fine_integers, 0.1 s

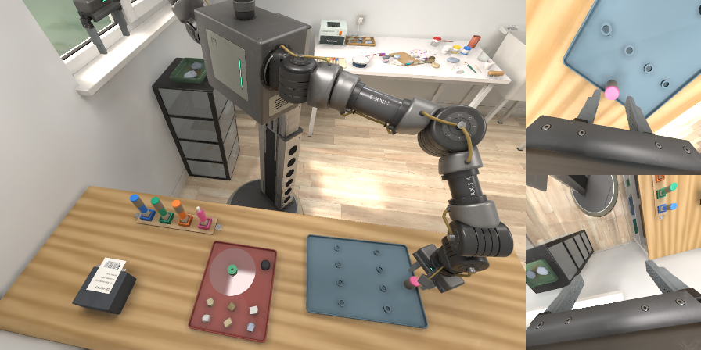R 390 -228 1352, 1 -9 -100, 79 61 -5, 110. L 31 807 885, 0 0 -100, -35 -94 0, 44. Base. Camera 522 675 1646, -39 -50 -78, -78 63 -2
38993,-22771,135155,13697,27749,-1194,11000,3109,80680,88533,30867,-5617,30,4379,0,0,0

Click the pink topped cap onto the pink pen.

39019,-22833,135135,13701,27750,-1196,11000,2889,81079,87505,30918,-5611,-13,4379,9,3,3
